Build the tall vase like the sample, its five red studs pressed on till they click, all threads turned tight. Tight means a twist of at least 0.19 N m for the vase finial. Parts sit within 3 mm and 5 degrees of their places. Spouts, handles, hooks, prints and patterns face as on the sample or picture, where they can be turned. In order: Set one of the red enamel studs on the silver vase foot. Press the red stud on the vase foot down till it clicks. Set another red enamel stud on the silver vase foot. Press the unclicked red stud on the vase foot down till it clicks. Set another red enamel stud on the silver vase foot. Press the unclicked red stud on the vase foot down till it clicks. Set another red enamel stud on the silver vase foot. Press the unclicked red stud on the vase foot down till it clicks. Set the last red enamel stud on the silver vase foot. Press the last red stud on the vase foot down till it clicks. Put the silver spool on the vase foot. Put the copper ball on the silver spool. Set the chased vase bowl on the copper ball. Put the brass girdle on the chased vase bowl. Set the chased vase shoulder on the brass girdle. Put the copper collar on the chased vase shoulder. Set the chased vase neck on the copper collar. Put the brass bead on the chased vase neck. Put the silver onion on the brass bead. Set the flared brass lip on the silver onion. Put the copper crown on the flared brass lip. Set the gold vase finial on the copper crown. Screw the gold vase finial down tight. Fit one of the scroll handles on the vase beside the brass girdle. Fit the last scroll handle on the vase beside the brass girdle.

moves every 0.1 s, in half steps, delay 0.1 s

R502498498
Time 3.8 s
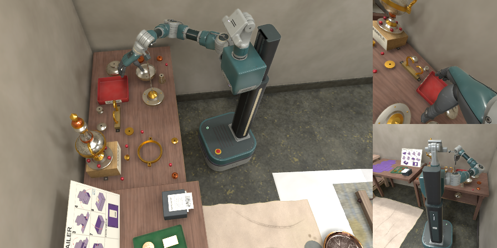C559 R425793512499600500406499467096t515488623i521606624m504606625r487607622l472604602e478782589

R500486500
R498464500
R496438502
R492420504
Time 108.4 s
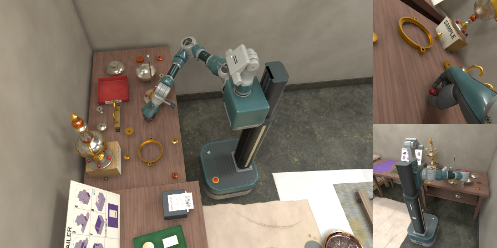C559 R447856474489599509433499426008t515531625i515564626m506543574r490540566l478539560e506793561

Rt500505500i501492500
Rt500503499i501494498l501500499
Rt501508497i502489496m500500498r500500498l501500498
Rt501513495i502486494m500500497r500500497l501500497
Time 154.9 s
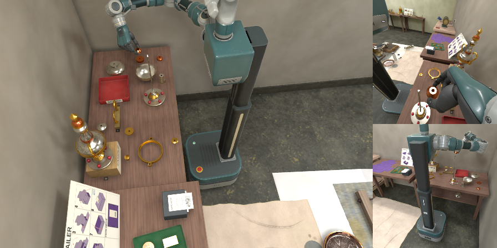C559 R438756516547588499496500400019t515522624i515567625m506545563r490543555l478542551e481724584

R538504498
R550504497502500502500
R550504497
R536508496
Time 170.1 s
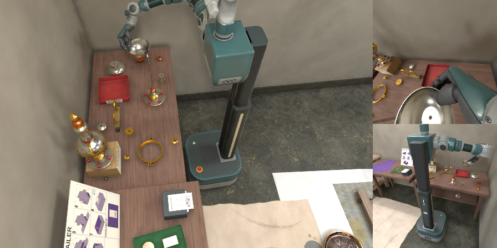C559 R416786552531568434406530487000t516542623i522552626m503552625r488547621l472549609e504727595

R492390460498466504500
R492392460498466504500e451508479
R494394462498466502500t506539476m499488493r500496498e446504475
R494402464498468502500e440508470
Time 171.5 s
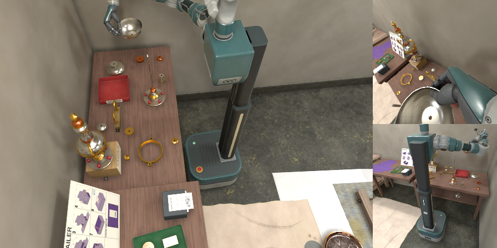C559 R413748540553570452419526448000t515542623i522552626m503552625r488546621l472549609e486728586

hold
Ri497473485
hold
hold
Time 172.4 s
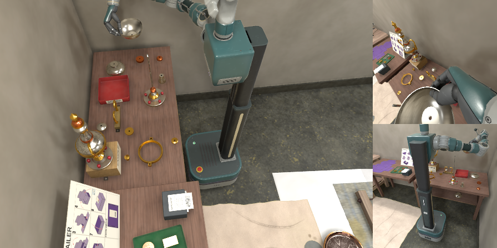C559 R413749540554569451419527448000t515542623i521552626m503552625r488546621l472549609e486729586

R515498481500502500500
R528500462
R537500452500502502500t506538477
R539500450
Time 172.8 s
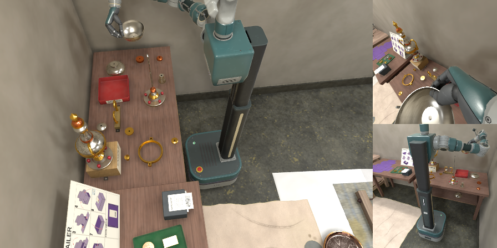C559 R416749535553569451418526449000t515542623i521552626m503552625r488546621l472549609e488728587

R541500447
R541500445
R539500446498502502500
R539500448
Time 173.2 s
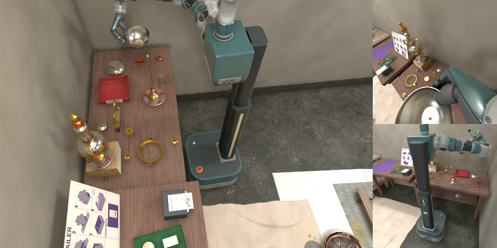C559 R425749523552570450417525449000t515542623i521552626m503552625r488546621l472549609e495726591

R541500447
R539502450500502500500
R532504458
R522506471
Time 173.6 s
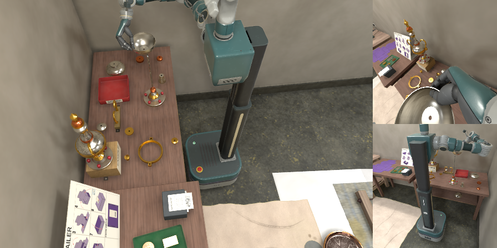C559 R432750514551570449417524450000t515542623i521552626m503552625r488546621l472549609e498725592

R513512483t505538477i497472484r501496498
R506514494
R504510498
R504502498500500502500
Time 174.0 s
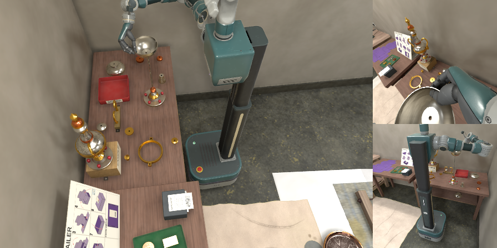C559 R434752511551570449417524450000t515542623i522552626m503552625r488546621l472549609e499725593

hold
hold
hold
R502522498
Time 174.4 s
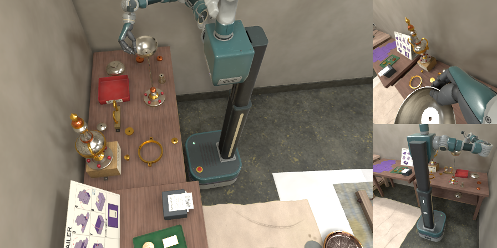C559 R434753511550570449416524450000t515542623i522552626m503552625r488546621l472549609e499725593

R502548498
R502572498e504508500
R502584498t503535478i496468482m502488493r501498499
R508596498t500534479i496465481m502490494r500498499
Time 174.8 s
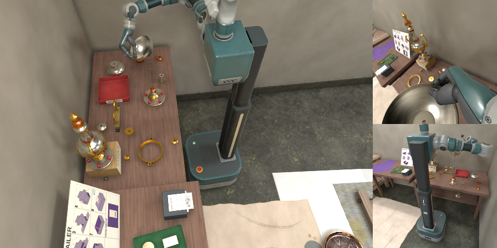C559 R433763511550570449417524450000t520544623i522557627m503549624r488543620l472549609e499726593

R510598497t496533480i496466483m501495497r500499499
R510602495t494536477i498471486
R508602494t487534479
R504594494t491529481
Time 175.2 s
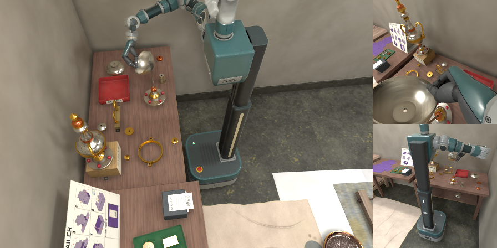C559 R434783511552569449417525450000t532555617i520550625m504542620r489541619l472549609e499732591

R502588498t491513491i499486492m500499500r500504501l500504500
R502590498t491511494
R502590498
R504588498t490512493r500501500e495540480
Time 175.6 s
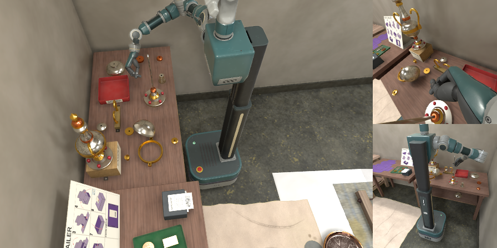C559 R434802510551569449417524450000t531565612i520542622m504542620r489545619l472552609e499741588

R504582498t490512492e495538480
R502566498e493534480
R502550498t489510494i498486492r500501500
R502532500t488504500i498490494m500502501r500502500
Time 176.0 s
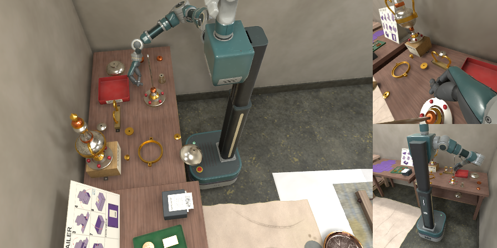C559 R434820510550570449417523450000t533565612i520542622m504542620r489545619l472553609e497750583

R502522500t487497504i499495496m500504502r499503501
R502510498t486491508i497499498m500506503
Rt485485511i498504500m500506504r499503502
Rt488479511i499506501m500505503
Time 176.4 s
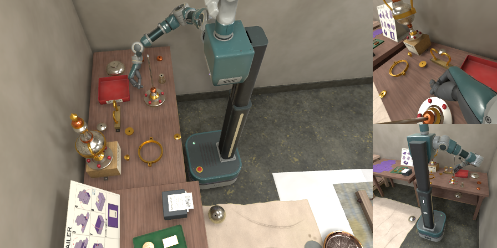C559 R434823510550570449417523450000t531563616i518544621m504547623r488548620l472553609e497752582

Rt488480510r500502501
Ri499505501m500501501
Rt491488504
Ri498504501
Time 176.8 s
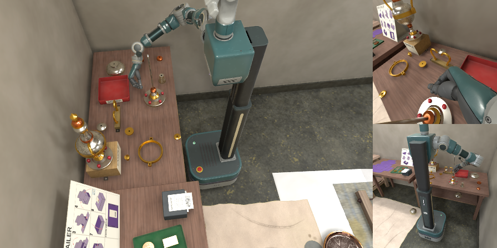C559 R434823510550570449417523450000t529555622i518546621m504550625r488550621l472553609e497752582

Ri498504501
Rt492488504
Rt493490504i497504501
R500496500t497489504i496503501
R491482511t496481506i496510503m499508501r499509501l499508502
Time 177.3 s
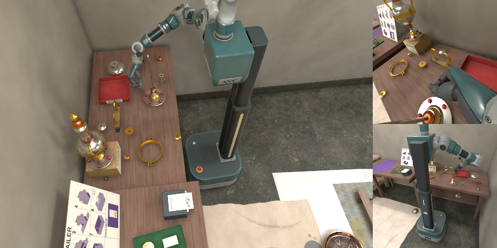C559 R434823510550570449417523450000t529555621i518545620m504550625r488550621l472553609e497752582

R479462521t495467507i496526505m499521502r499519502l498520502
R475436520504500502500t495459504i496536502m500531501r500528501l500528500
R479412509510498503500t494470500i498524500m500524500r501521500l500521499
R488398493514496507500t494483498i500518499m501511498l500513499
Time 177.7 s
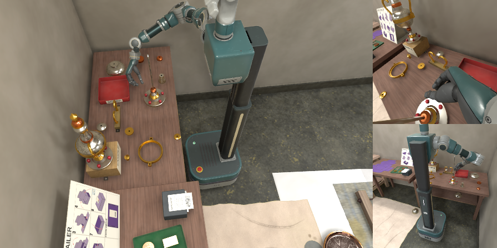C559 R430815514550570449416524450028t525526628i515568625m503570627r487568623l470571611e496749584

R499394478517494509500m501505498r500509499l501508499
R504394472519494509500t496498499m501502499l502505499
R504394472519496509500t497499499
R504396470519496509500
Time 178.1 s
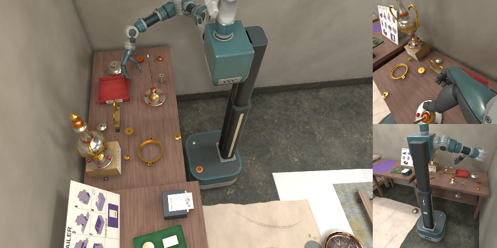C559 R428791511546580462417525451060t519509626i515584624m503585625r487584622l472586610e494736588

R506396466517494509500t498500499
R509400453519492509500
R513406443519492511500e453488477
R518416431519492511500
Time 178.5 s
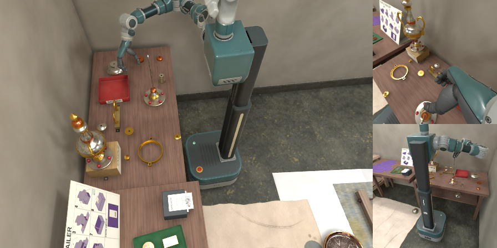C559 R429770503541588475417526451060t517509625i515584624m503585625r487585622l473587609e486733585

R523426422519490513500t499500500
R529440412519488513500
R532452404517488513500
R534466400515490511500
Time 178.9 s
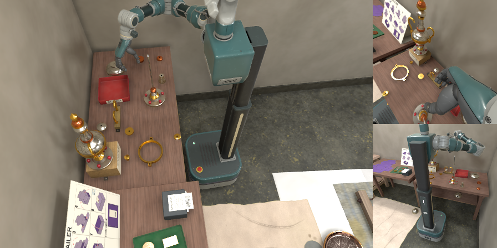C559 R433756490535593489418525449060t516509625i515584624m503585625r487585622l473587609e475733576

R536476398515490511500
R538480398515488513500
R538482398513488513500
R538484400513488511500
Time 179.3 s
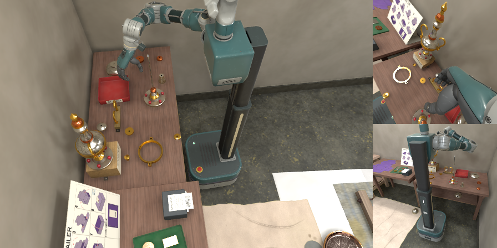C559 R440750466525597503420523445060t516509625i515584624m503585625r487585622l473587609e455731551

R536486406511490511500
R530488426509492509500e469474422
R521492449506494508500e481470451
R511496475e491476483
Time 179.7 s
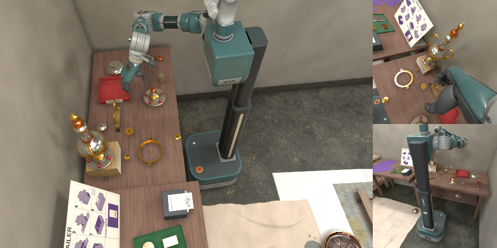C559 R446747449517598513422521441060t516509625i515584624m503585625r487585622l473587609e447726533

Re498490498
hold
hold
R504500496i497502499
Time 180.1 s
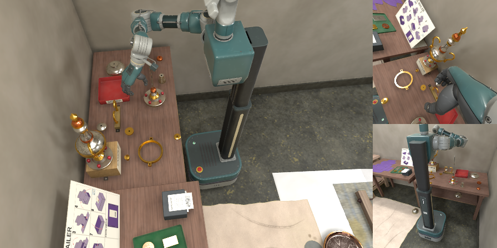C559 R447747447516598513422520441060t516509625i515584624m503585625r487585622l473587609e447724533

Rt499495500i497508499m501502500
Rt499480498i498523495m501513498r500509499l499504499
Rt500464490i499536488m501526494r500519497l499513495
Rt499463484i500538484m501533488r500537487l498525487
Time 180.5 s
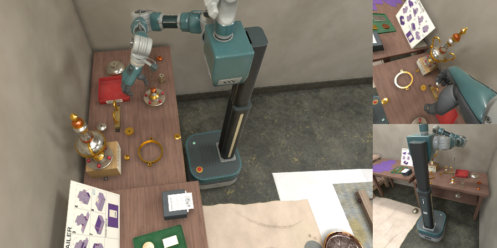C559 R447747447516598513422521441083t515498624i514596622m503595624r487590622l472589609e447724533

Rt498473484i500525487m501529486r500537484l498531479
Rt500487490i500514491
Ri498505496m501510494r500511492l499512489
Rt501498497l499506493
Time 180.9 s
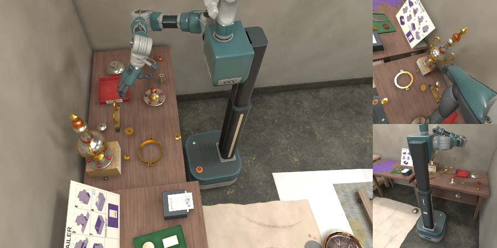C559 R447747447516598513422521440096t514464608i515630606m503627610r487629606l470621589e447724533

hold
Ri500500499 B498501504
B496502511
B493504520
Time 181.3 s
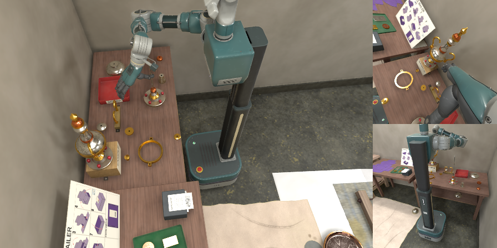C559 R447747446516598513423521440096t515463606i515631605m503631609r487630604l469625583e447724531

Ri498500500 B491505528
B488506536
B486507543
Ri501500500 B484508549
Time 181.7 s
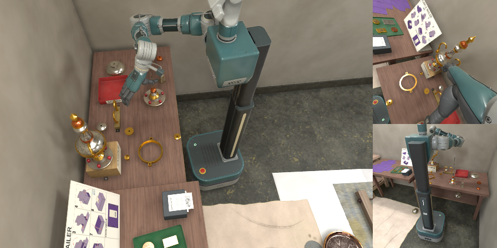C559 R454747437515598514427521434096t515463606i515631605m503631608r487630604l469625583e447724523

B481509555
B479510562
Ri498500500 B477511568
B476511572
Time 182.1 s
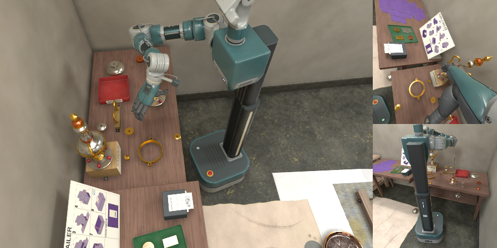C559 R472747418512598517441521422096t515463606i516631605m503631608r487630604l469625583e451724497

B475511575
Ri498500500 B474512579
B472512582
B471513584
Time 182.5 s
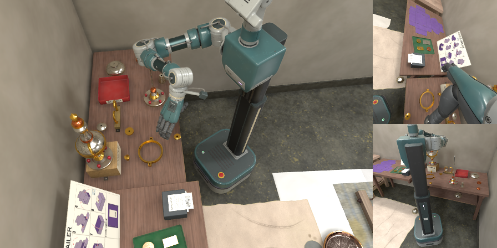C559 R499747399508598519460521411096t515463606i515631605m503631608r487630604l469625583e461724471

B471513584
B472513584
B472512584
B472512583
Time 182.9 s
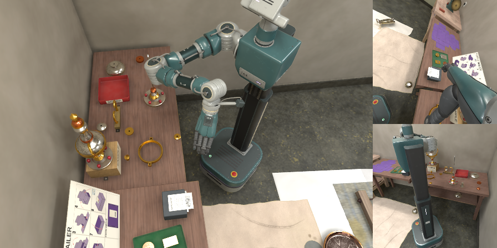C559 R534747386503598520484521403096t515463606i515631605m502631608r487630604l469625583e478724446

B473512580
B474512577
B475511573
B477511569
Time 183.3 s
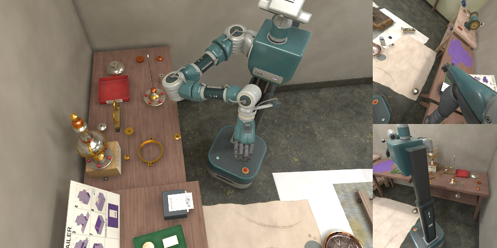C559 R568747382498598520507521402096t515463606i515631605m502631608r487630604l469625583e499724427

B479510564
B481509558
B483508552
B485508545
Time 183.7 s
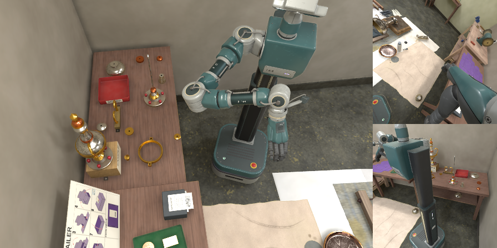C559 R595747384494598520525521405096t515463606i515631605m502631608r487630604l469625583e518724416

B487507538
B490505531
B493504523
B495502515
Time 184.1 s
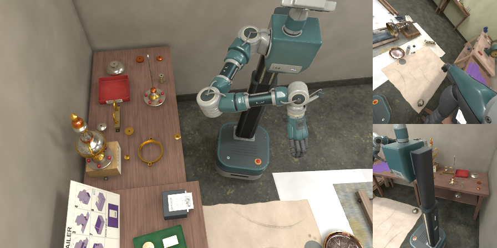C559 R610747388492598519535521409096t515463606i515631605m502631608r487630604l469625583e529724412

B498501507
hold
hold
hold
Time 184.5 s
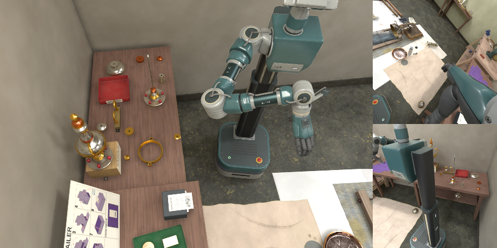C559 R612747389492598519537521409096t515463606i515631605m502631608r487630604l469625583e530724412

hold
hold
R502502502
R502508502e498510502
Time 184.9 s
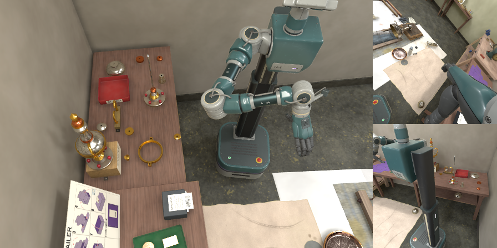C559 R612747388492598519537521409096t515463606i515631605m502631608r487630604l469625583e530724411

R502514502e498516500
R502520502e498522500
R502526502e498528500
R502532502e498536502
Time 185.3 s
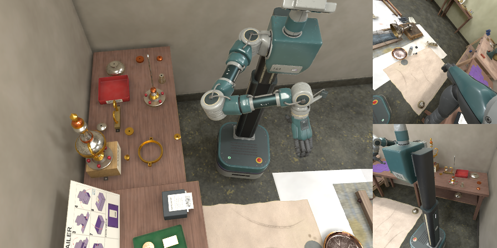C559 R612751388492598519537520409096t515463606i515631605m502631608r487630604l469625583e530729411

R502540502e498540502
R504546502e498544502
R502548502e498546502
R502544504e498544502
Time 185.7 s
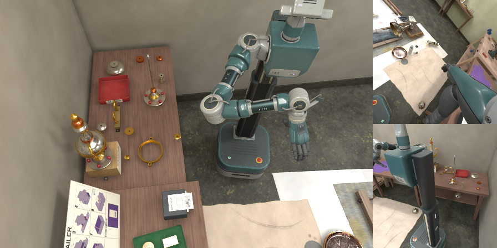C559 R612759388492598519537521409096t515463606i515631605m502631608r487630604l469625583e530736412

R502540504e498540500
R504540502e498542500
R502544502e500546500
R502542502e498546500
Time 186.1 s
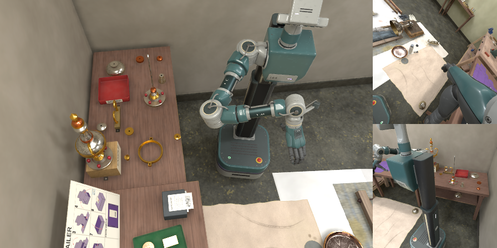C559 R612769388492598519537521409096t515463606i515631605m502631608r487630604l469625583e530747412

R502544502e498546500
R502544502e498546500
R502546502e500546500
R502544502e500546500
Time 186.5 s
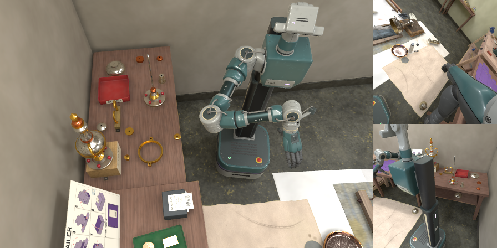C559 R612779389492598519537521409096t515463606i515631605m502631608r487630604l469625583e530757412

R502544502e500548500
R502546502e500548500
R502548502e498548502
R502544502e498544502
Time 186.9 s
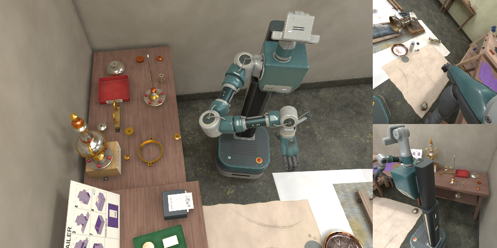C559 R612788389492598519537521409096t515463606i515631605m502631608r487630604l469625583e530765412

R502536502e500538500
R504540502e500540500
R504542502e500542500
R502540502e498542500
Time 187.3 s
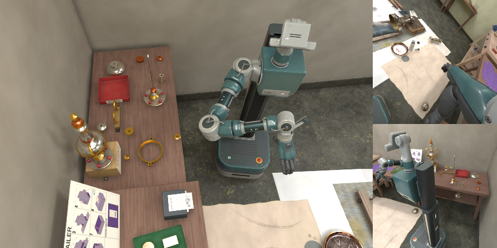C559 R613798388492598519537521409096t515463606i515631605m502631608r487630604l469625583e530776412

R502542502e498544500
R502546502e498548502
R502540502e498542502
R502532502e498534500
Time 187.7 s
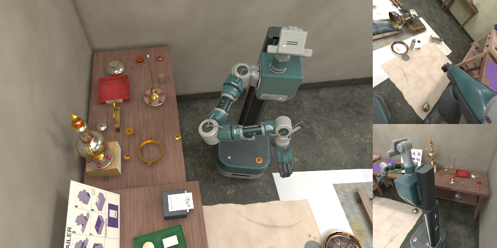C559 R612807388492598519537521409096t515463606i515631605m502631608r487630604l469625583e530783412

R502536502e498538500
R502544502e498544502
R502536502e500538500
R502538502e498540500
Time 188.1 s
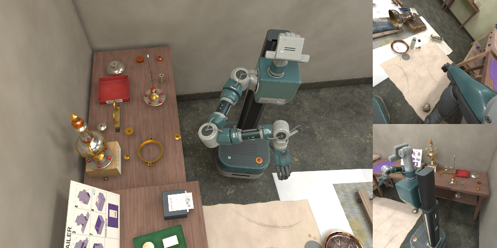C559 R613815388492598519537521409096t515463606i515631605m502631608r487630604l469625583e530791412

R502542502e500544500
R502546502e498548502
R502540502e498542502
R502534502e498536500
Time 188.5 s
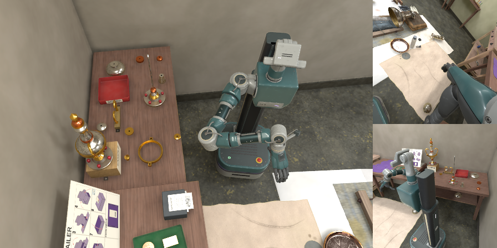C559 R613825388492598519537521409096t515463606i515631605m502631608r487630604l469625583e530802412

R502536502e498538500
R502540502e498542500
R502542502e498544500
R502544502e498546500
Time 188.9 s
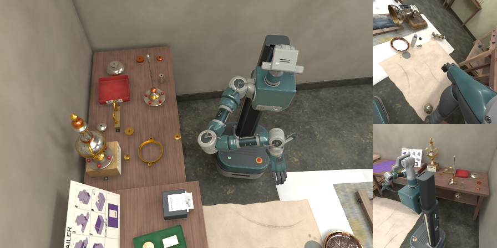C559 R613833389492598519537521409096t515463606i515631605m502631608r487630604l469625583e530811412

R502544502e498546500
R502542500e500546500
R502536500e500542500
R502530502e500536500
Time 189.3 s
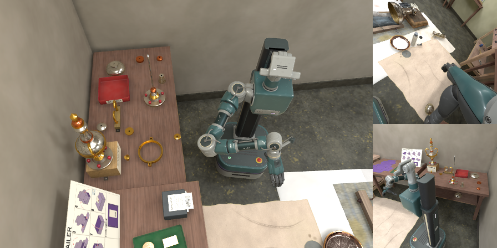C559 R613842388492598519537521409096t515463606i515631605m502631608r487630604l469625583e530820412

R500524502e500528500
R500518502e498520500
R502510502
hold
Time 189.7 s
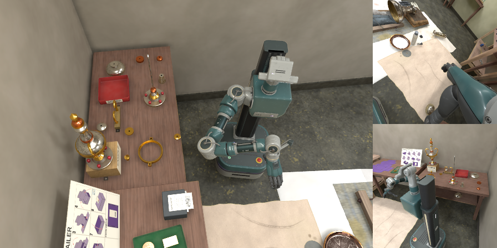C559 R612847388492598519537520409096t515463606i515631605m502631608r487630604l469625583e530824411

R502502502
hold
hold
hold
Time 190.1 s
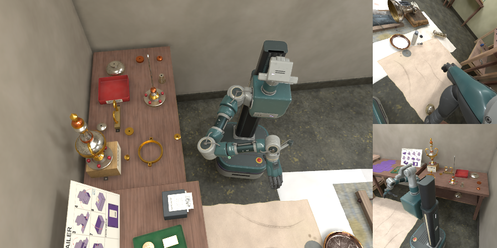C559 R613847388492598519537521409096t515463606i515631605m502631608r487630604l469625583e530824411

R502502502
R502508502e500510500
R502514502e502516500
R502520502e500522500
R502526502e498528502
